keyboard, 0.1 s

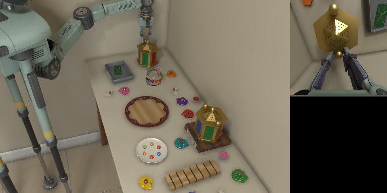R 18 860 1524, 0 100 0, -99 0 -14, 27. Base. Camera 1775, 1 66 75, 100 -2 0

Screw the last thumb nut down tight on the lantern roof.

> q12
